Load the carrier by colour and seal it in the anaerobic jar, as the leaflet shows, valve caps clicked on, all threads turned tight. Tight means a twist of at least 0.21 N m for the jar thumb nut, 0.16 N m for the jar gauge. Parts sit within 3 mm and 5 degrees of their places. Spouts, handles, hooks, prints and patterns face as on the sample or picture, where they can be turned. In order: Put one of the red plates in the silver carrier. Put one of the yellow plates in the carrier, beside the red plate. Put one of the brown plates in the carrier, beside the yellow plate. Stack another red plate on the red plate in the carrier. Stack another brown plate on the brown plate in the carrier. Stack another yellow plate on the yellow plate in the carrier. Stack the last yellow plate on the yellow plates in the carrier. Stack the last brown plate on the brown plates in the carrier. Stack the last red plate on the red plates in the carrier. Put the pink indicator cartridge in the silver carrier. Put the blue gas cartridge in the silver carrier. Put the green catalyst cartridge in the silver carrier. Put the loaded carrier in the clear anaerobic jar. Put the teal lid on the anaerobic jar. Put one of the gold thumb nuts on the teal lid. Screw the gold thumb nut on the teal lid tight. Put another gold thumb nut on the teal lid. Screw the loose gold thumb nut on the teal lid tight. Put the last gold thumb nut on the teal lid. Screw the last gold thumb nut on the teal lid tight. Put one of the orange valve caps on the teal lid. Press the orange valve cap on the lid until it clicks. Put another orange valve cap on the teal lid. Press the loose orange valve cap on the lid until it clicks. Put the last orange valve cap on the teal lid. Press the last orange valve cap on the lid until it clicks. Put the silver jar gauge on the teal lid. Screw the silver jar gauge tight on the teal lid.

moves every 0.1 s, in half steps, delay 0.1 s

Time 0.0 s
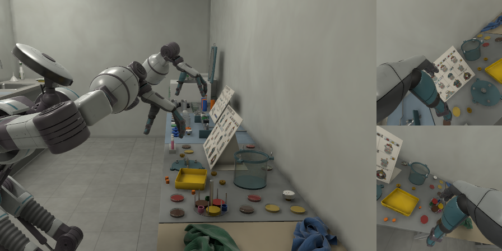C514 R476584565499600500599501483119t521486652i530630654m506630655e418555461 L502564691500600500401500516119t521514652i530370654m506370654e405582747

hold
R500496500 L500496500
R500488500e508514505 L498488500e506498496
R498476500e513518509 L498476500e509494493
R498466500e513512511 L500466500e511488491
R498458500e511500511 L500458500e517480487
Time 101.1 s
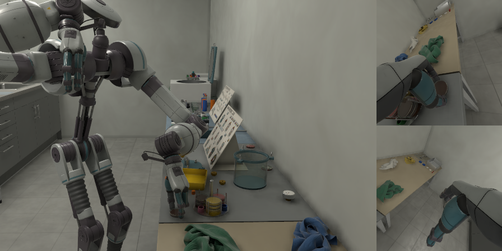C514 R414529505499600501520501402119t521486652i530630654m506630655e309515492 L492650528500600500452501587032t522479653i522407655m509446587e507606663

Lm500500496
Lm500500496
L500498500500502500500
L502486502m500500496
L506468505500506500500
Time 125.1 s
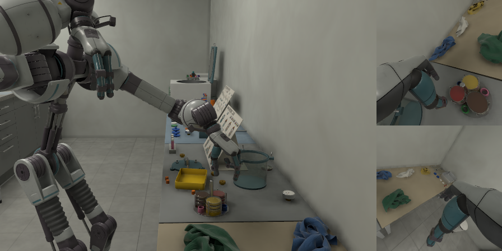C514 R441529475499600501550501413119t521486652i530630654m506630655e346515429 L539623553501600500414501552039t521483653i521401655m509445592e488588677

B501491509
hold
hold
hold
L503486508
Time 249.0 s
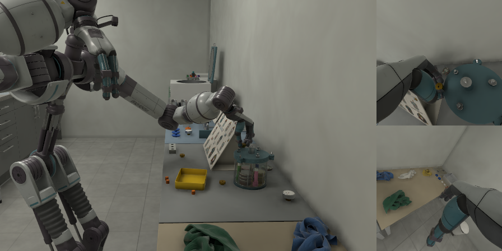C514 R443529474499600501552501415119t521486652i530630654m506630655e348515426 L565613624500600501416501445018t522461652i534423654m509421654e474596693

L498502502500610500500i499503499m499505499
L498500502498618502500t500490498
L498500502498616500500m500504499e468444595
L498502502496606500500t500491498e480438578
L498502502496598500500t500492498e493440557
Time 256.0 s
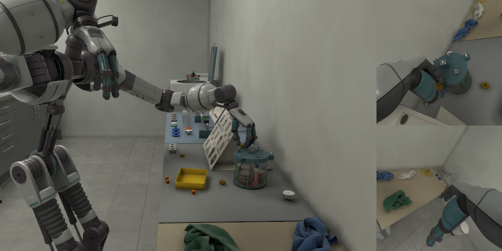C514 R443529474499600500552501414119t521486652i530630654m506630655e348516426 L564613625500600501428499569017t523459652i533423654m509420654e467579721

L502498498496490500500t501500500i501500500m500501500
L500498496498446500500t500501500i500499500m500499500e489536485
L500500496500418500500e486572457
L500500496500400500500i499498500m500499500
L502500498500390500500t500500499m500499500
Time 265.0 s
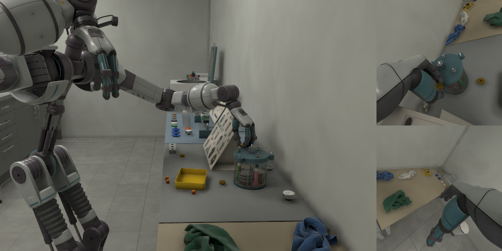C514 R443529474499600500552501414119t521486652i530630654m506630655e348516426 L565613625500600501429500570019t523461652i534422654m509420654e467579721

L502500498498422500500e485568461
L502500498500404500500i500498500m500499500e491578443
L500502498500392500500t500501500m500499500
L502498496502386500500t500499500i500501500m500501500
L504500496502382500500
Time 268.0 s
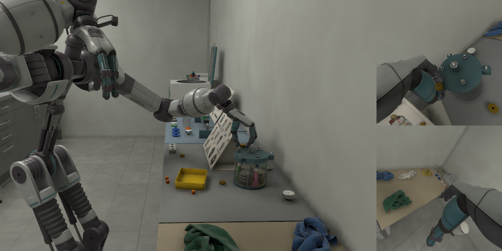C514 R443529474499600500552501414119t521486652i530630654m506630655e348515426 L565613624499600499400499491024t522463653i533419654m509418654e467594706

L502498496504388500500t500499500m500502500
L500498496504408500500i500503501m500504501
L500498498504442500500i500499501m500499501e534494445
L500498500504492500500t500495499i500501500m500500499
L500498502504542500500t501490498i499503499m500503498e494474555
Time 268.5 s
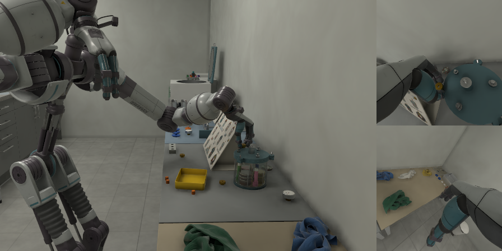C514 R443529474499600501552501414119t521486652i530630654m506630655e348515426 L565613623500600499424500435023t522462653i533419655m509418655e475598689

L498500504502584500500t501486496i499505498m499506498
L498498504500606500500i499505498
L498500504498616500500t500487496m500506498e459452614
L500498504498616498500t499488496i500505499
L500498502496608498500t498488496e479436584
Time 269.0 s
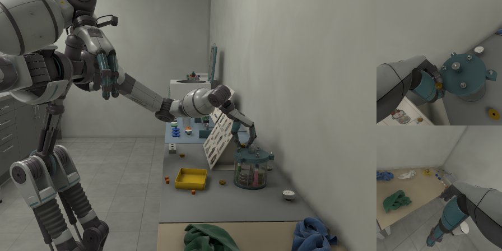C514 R443529474499600501552501415119t521486652i530630654m506630655e348515426 L564613624500600502402499517017t525459652i533422654m508420654e467588713

L500498500496598500500e493438561
L502498500496586500500t496488497m500506498
L502498500496570500500t497490497i499503499m500505498
L502498498496530500500t499495499i500501500m500502500
L502498498496482500500t501500500i500499500m500499500
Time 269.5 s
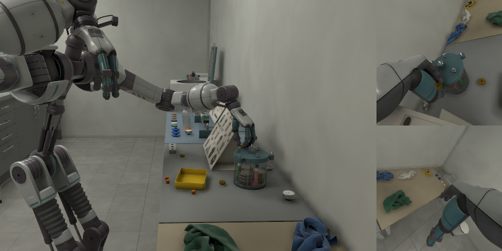C514 R443529474499600500552501414119t521486652i530630654m506630655e348516426 L565613625500600501431500573018t524459653i533422654m508420654e467578721

L500498496498440500500e486550475
L500498496500412500500t500500499i500498500m500499500e486580449
L502502496500396500500m500499500
L504500498500388500500t500502500i500497500m500498500
L504498498502384498500t501500500i500499500m500500499
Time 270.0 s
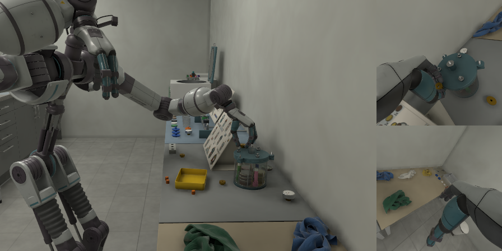C514 R443529474499600500552501414119t521486652i530630654m506630655e348515426 L565613624499600499400499508022t524461652i534420654m508418654e466593709

L502498498502380498500t500499500i500501500
L502498496504390500500t497502501i500502501m501502501
L502498496504412500500i500503501m501503501e541514406
L502498498504442500500e536488451
L500498502504472500500t500497499i500501499m500501499
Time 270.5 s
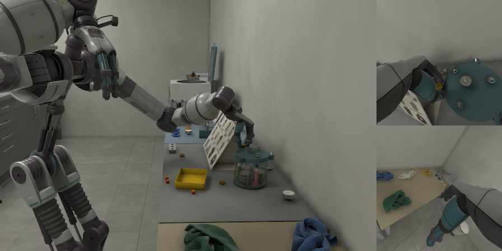C514 R443529474499600500552501414119t521486652i530630654m506630655e348515426 L565613624500600499427500431023t521464654i534422655m509419655e475599687

Lt500498500m500503500
L498500500m500503500
hold
L500500498500508500500i500501501
L500500500500522500500
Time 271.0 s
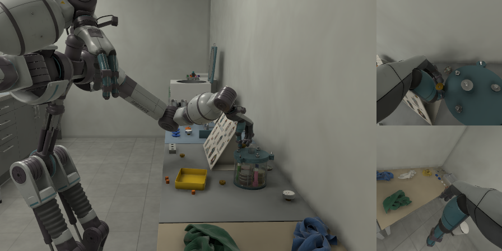C514 R443529474499600500552501414119t521486652i530630654m506630655e348516426 L565613624500600500428500430021t521463654i534421654m509421655e476598687

L500500502500536500500
L500500502500540500500t500499499
L500500500498542500500e484486549
L500500500498542500500
L500500500498542500500i500500499
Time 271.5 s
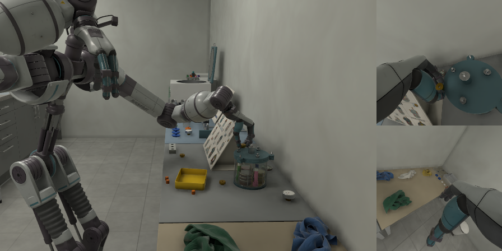C514 R443529474499600501552501414119t521486652i530630654m506630655e348515426 L565613624500600501409500458021t522463653i534422655m509421655e472595698

L498500500498540500500m500502499
L498500502498540500500t498497500
L500500502498540498500
L500498500500540498500
L498500500500542500500i499502500
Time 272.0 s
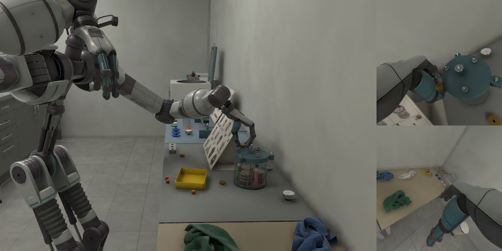C514 R443529474499600501552501414119t521486652i530630654m506630655e348516426 L565613624500600501400500493020t521462654i534421654m509422654e468592708

L500500500498542500500e489476537
L500500500498540500500
L498500500498540500500t500498499
L498500500498542500500
L500500498498542500500i500502500m500501500
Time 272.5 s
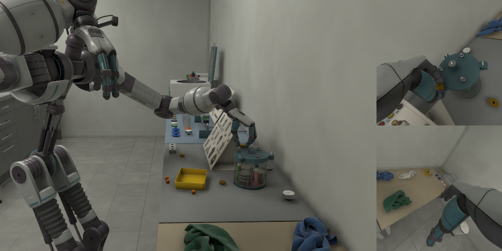C514 R443529474499600500552501414119t521486652i530630654m506630655e348515426 L565613625500600501405500530020t522462653i533421655m509422654e466587716

L500500498498540500500
L500500500500540500500t499497499
L500500502500540500500
L500500502500540502500
L500500502498542502500
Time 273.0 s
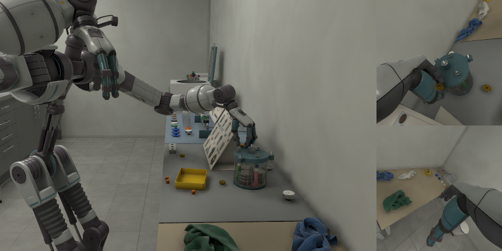C514 R443529474499600500552501414119t521486652i530630654m506630655e348515426 L565613624500600501421500562020t521462653i533422655m509422655e466583719

L500500500498542500500t499497500i500502499
L498500500500540500500t499497500
L498500500500540500500
L500500500500542500500
L500500500500534502500i500502499m500501499
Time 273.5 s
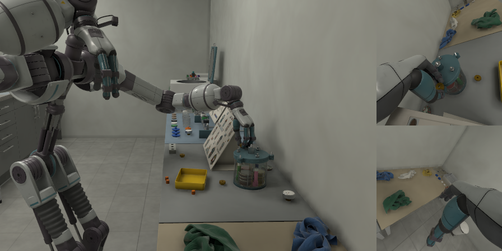C514 R443529474499600500552501414119t521486652i530630654m506630655e348515426 L565613625501600500449500586019t521462653i534422655m509422655e468581718

L498500498500518502500
hold
hold
hold
L498500500500494500500t500500499i500497500m501499499
L498500498500488500500t500503499i500494500m501496499
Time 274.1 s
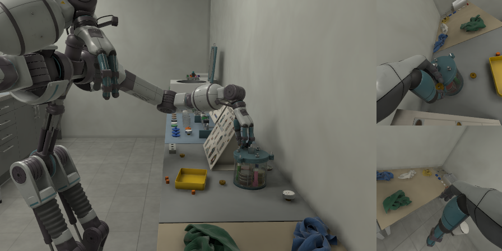C514 R443529474499600500552501414119t521486652i530630654m506630655e348515426 L565613625500600500456500590020t521462653i534423654m509421654e470580717

L498500496500478500500t500504499i500493500m501495499
L498498496500468500500t500504499i500496500m500496500
L498500498500446500500t500503501i500499501m500499501e481518508
L498498498500426498500m499500501
L498502496500414498500
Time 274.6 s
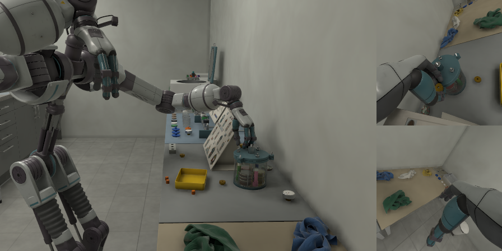C514 R443529474499600501552501414119t521486652i530630654m506630655e348516426 L564613624499600500429499571031t521467653i534416655m510416654e466583718

L502498496500408498500t501500500
L502500496500406500500
L502498496500404500500
L502500498502404500500
L502500498504404500500t500499500i500502500m500501500
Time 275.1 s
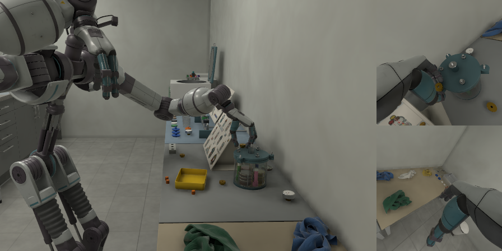C514 R443529474499600500552501414119t521486652i530630654m506630655e348515426 L564613624499600499400499505031t521467653i534417655m509416654e467591710

L502500498504420500500t500496500i500506500m500504500
L500500496504438500500t500495500m500505500
L500500498504464502500m500505500
Lt500497499i499502499m500502499
L498502500502498502500t501491497i499505498m500505497
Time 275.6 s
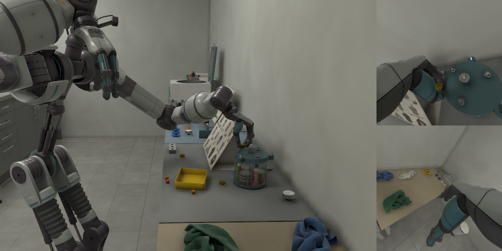C514 R443529474499600500552501414119t521486652i530630654m506630655e348515426 L565613623500600499417500445022t522463653i534422655m509419655e473598692

Lt499500500i500500499m500504499
L498500500t499500500i500501500m500503499
L498500500502514500500t500491498i499506499m500507498
L498500500502530500500t502479493i498512496m499512495
L498500500500540500500t503473490i498514495m499515494e486484545
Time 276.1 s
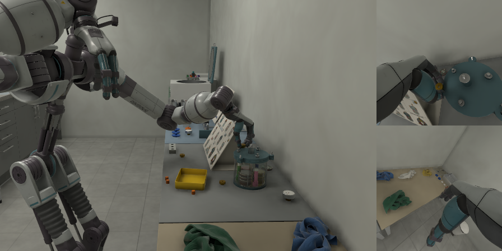C514 R443529474499600501552501414119t521486652i530630654m506630655e348515426 L565613623500600501414501450018t522460652i533424654m509420654e472597695

L498500500498542500500
L498500500498542500500i498514496
L498500498500542500500t500475491
L498500498500542500500i498515495
L498500500500542500500t499475491
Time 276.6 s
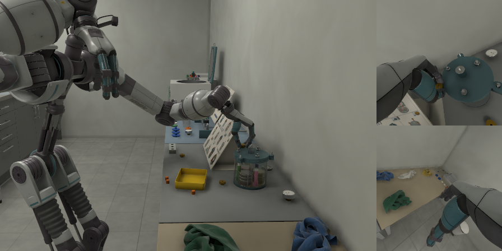C514 R443529474499600501552501414119t521486652i530630654m506630655e348515426 L564613624500600501402500480015t525459652i534424655m508422654e469594703

L498500500498542500500
L498500500498542500500
L500500500498542500500t497476491i497512496
L500500500500542500500e495476533
L500500500500542500500
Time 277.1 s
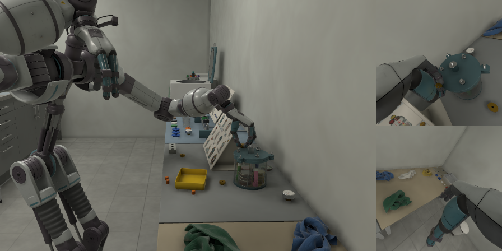C514 R443529474499600501552501414119t521486652i530630654m506630655e348515426 L564613624500600501402500521013t526457652i534426654m508422654e466589714

L500500500498540500500t495477491
L500500500498532500500
L500500500498522500500
L500500500500516500500
L500500500500516500500t493477491
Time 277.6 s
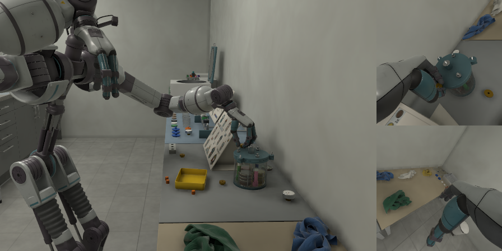C514 R443529474499600500552501414119t521486652i530630654m506630655e348516426 L564613624501600500411500546013t526457652i533427654m508422654e465586717

L502500500500516500500
L502500500498514502500
L500500500500514502500
L500500500500516500500t492477491i499510496m501513495
L500500500500516500500
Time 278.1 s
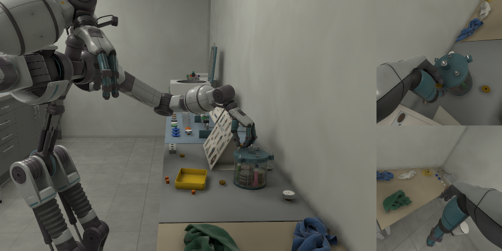C514 R443529474499600500552501414119t521486652i530630654m506630655e348516426 L564613624500600500418500557013t525457652i533427654m508421654e466584718

L502500500500514500500
L502500500500514500500
L500500500500516500500
L502500500500524500500
L502500500500532500500
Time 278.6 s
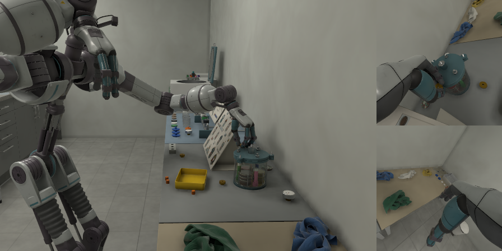C514 R443529474499600500552501414119t521486652i530630654m506630655e348516426 L564613624501600500426500567013t523458652i534429653m509421654e466583719

L502500500498532500500t494476490i498507497
L502500500498524502500
L502500500500516502500
L500500498500514500500
L500500498500516500500
